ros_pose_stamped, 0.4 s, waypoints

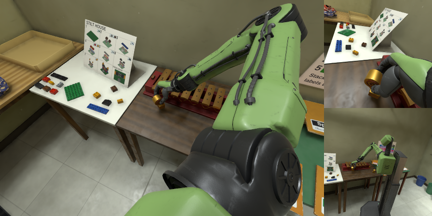R 450 -393 100, 10 30 -95, 96 -29 1, 25, tips 15 26 124, 23 66 125, 8 67 125, -10 42 56. Base. Head -46 53. Camera 102 -54 666, 42 -43 -80, -72 -70 0
pose: {position: {x: 0.4496, y: -0.3933, z: 0.0996}, orientation: {x: -0.793, y: -0.588, z: -0.131, w: 0.092}}
gripper: {position: 0.0254}
thumb: {thumb_x: 0.0153, thumb_y: 0.0262, thumb_z: 0.1240}
index: {index_x: 0.0235, index_y: 0.0665, index_z: 0.1253}
middle: {middle_x: 0.0081, middle_y: 0.0666, middle_z: 0.1249}
ring: {ring_x: -0.0100, ring_y: 0.0422, ring_z: 0.0559}
base: {forward: 0.0000, left: 0.0000, turn_left: 0.000}
head: {pan: -0.801, tilt: 0.921}

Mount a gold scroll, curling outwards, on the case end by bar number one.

pose: {position: {x: 0.4482, y: -0.3944, z: 0.2053}, orientation: {x: -0.794, y: -0.588, z: -0.128, w: 0.094}}
gripper: {position: 0.0108}
thumb: {thumb_x: 0.0210, thumb_y: 0.0684, thumb_z: 0.1035}
index: {index_x: 0.0208, index_y: 0.0433, index_z: 0.1170}
middle: {middle_x: 0.0052, middle_y: 0.0455, middle_z: 0.1147}
ring: {ring_x: -0.0099, ring_y: 0.0423, ring_z: 0.0557}
